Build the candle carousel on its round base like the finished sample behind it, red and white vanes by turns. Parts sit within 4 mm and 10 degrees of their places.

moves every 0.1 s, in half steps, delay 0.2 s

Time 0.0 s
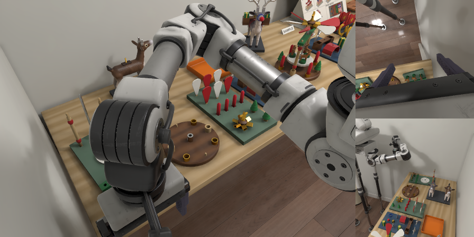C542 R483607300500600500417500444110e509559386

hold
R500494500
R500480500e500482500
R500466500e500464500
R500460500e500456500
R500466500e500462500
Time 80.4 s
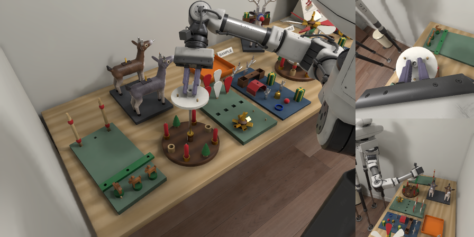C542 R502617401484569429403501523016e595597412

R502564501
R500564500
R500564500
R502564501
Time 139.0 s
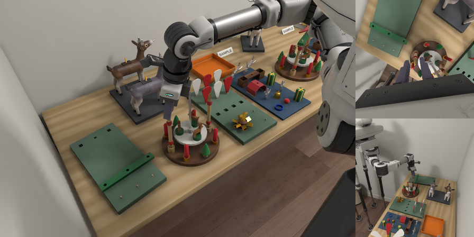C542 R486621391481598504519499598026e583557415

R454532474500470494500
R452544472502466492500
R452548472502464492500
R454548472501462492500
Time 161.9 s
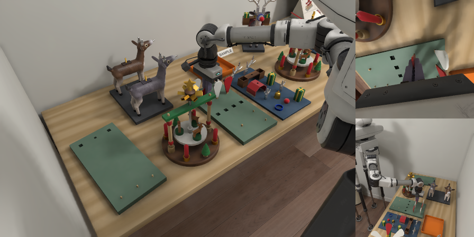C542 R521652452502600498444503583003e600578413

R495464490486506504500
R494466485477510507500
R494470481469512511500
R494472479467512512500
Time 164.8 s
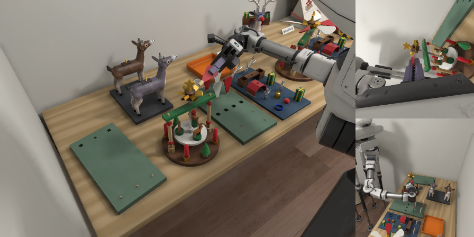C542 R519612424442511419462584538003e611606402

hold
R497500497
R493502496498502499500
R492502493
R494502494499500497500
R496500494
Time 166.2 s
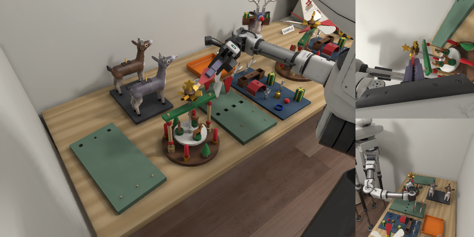C542 R516612420442511419463585538003e612607401

R497500495
R496502494
R495502496
R495500496
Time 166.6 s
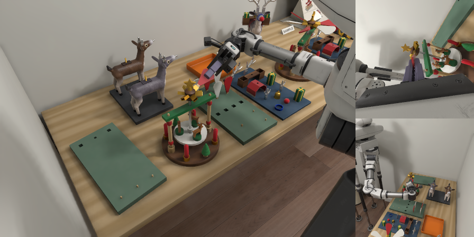C542 R515613419442511419463585538003e612607401

R496500494
R497502495
R497502495
R497500495
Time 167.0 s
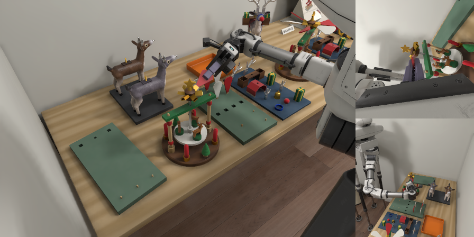C542 R514613418442511419463585538003e612608401

hold
hold
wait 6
R500502500497502503500
R500504500494502504500
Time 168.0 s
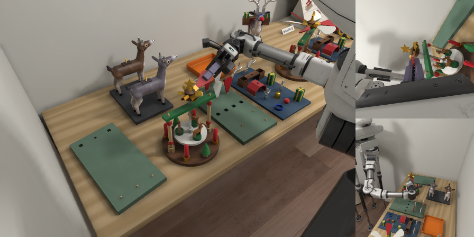C542 R514613418442511419463585538003e612608401

R500506500492502506500
R500506500491500508500
R500506500491500508500
R500506500492500504500
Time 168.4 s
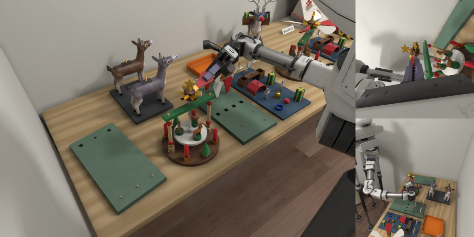C542 R514614418440505420461585534003e611611399

hold
R500502500500500500500
R500502500500500500500
hold
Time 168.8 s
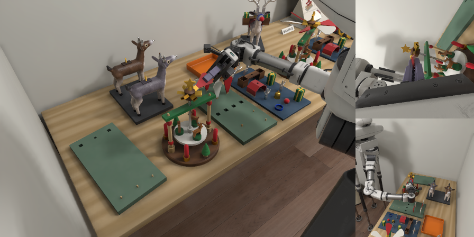C542 R514614418440500420458586531003e611613398

R501500498500500500517
hold
hold
hold
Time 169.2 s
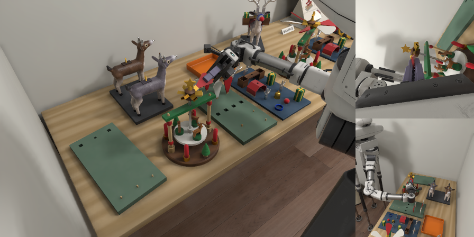C542 R514614418440499420458585531003e611614398

hold
hold
hold
hold
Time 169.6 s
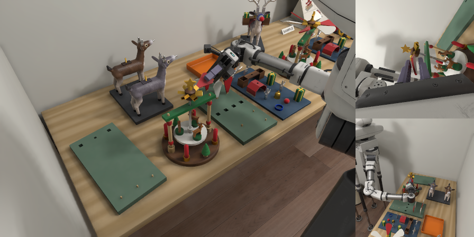C542 R514614418440499420458586531020e611613398

R507500511
R516500522
R524498535
R532498542
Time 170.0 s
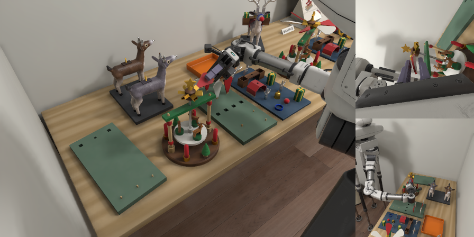C542 R516614420440499420458586530020e611613399

R530502537509496497500
R522506528520492492500
R516508522527488490500
R513512519530486487500
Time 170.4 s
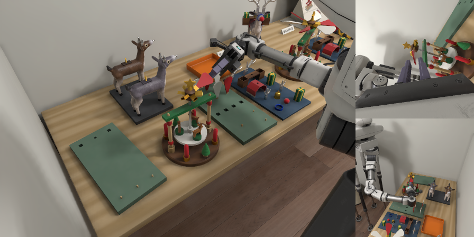C542 R522615428443506418459584535020e609608402

R511516518532486485500
R513518519532488485500
R513518519532486487500e490454518
R510518520532486487500e487452519
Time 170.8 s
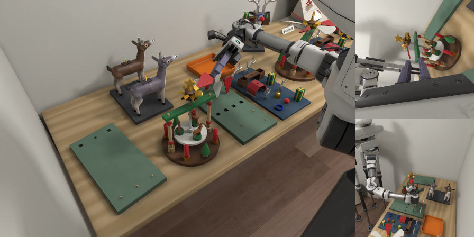C542 R524618432453531418463578550020e605599407

R508518520534486486500e493444515
R510518520534486486500e493438515
R510518522532486485500
R509520524532488485500
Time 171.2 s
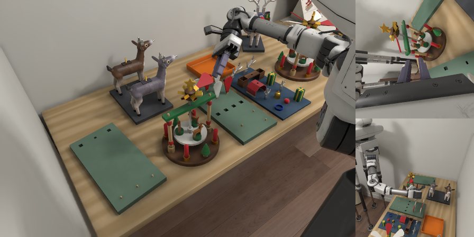C542 R527622437466555424464567565020e603587411

R507522523533488488500
R508520521533486488500
R508520521532486485500
R507520523532488485500
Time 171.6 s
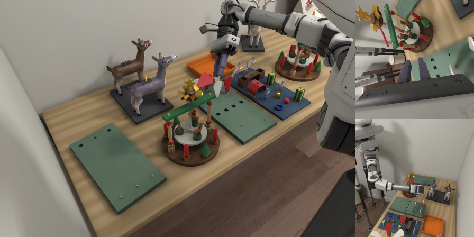C542 R529627442479575437463553576020e602580412

R506520525532488487500
R506518525532486487500
R505518523532486485500
R505518523534486486500
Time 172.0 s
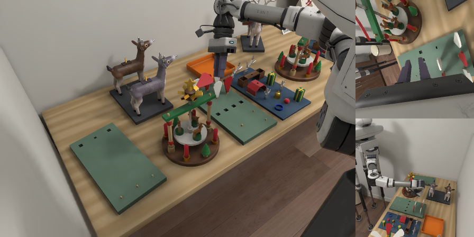C542 R530631447493589455459538583020e601575412

R505518525533488488500
R506518525532488487500
R506518525532486485500
R505518525532486485500
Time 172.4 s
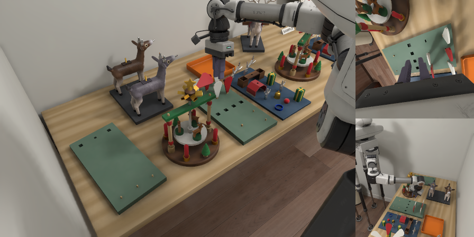C542 R531635452505598479454521586020e601570412

R503518524532488487500
R503518524529488488500
R501516521522490490500
R499514516515494494500
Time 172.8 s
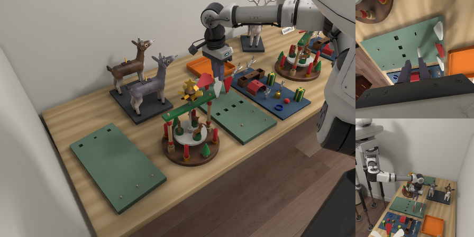C542 R532639458516599503446506584020e601566412

R499508508
R501502503
hold
hold
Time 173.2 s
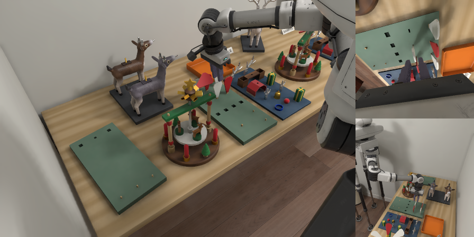C542 R532641460518598510444502583020e600565412

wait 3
R500514500
R502530501499498497500
R502546501
R500552500
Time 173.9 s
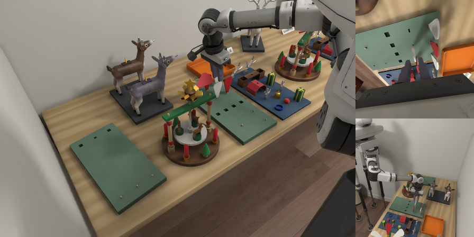C542 R532643460518598509444502583020e599567413

R501546498
R501530498
R500514500
R500504500
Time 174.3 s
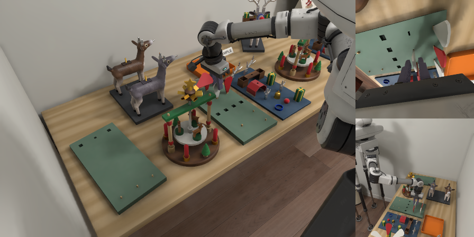C542 R532653460519598509444503583020e598572413

hold
R500500500500500500480
R500500500
hold
hold
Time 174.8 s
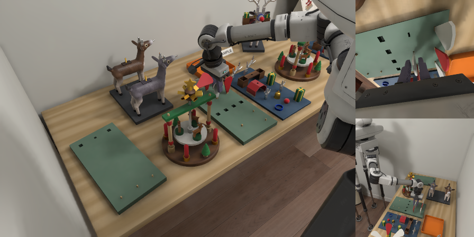C542 R532654460519598509444503583020e598572413

hold
hold
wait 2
R500488500
R498474499
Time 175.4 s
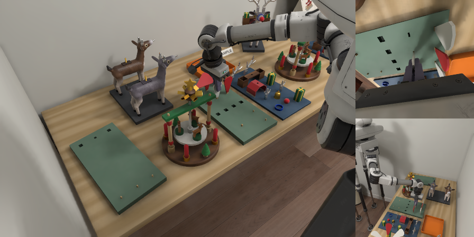C542 R532654460519598509444503583003e598572413

R496464494499502502500
R494462485496506505500
R495462475490514511500
R499466464484520516500
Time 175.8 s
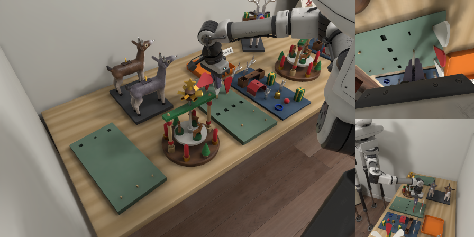C542 R532648459518598509445503583003e600569413

R504470461481522519500
R506476462479524520500
R508478463478526522500
R508478463480524521500
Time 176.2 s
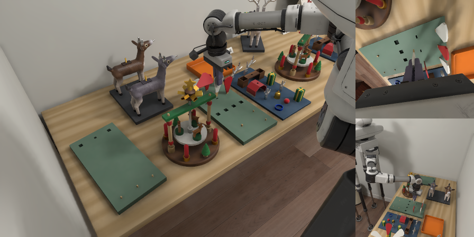C542 R532641451506600495457507590003e607569409

R511478461480524521500
R509480461479524520500
R510482463479524520500
R510482463480524521500
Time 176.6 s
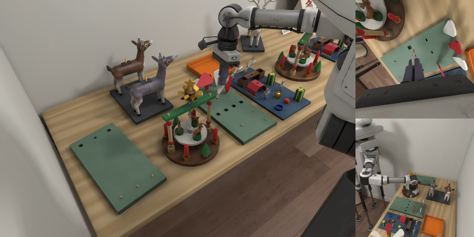C542 R534636443488597481473516595003e618573404

R510480463480526521500
R509480461480524521500
R511480461480524521500
R510482463480524521500
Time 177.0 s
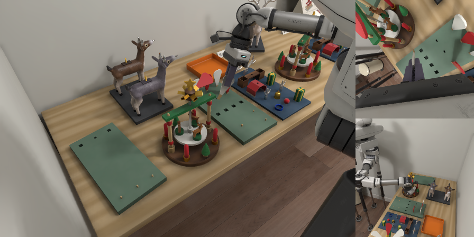C542 R536632435469590471488527596003e628579396

R510480463479524520500
R508480463478524522500
R508480463480524521500
R508482463480524521500
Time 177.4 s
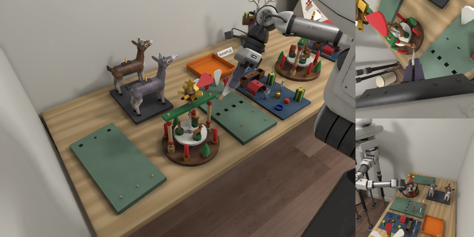C542 R538627427450579465500540592003e637586386

R508480463480524521500
R508480463480524521500
R506482462480524521500
R504482463479524520500
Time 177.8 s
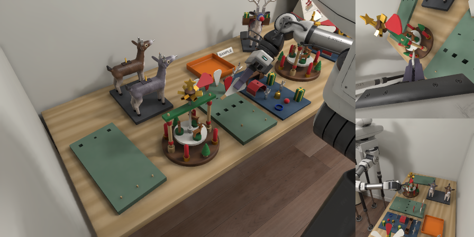C542 R540623418432565466509554584003e645594373

R502480463479524520500
R502480463480524521500
R497482463480524521500
R491482463480524521500
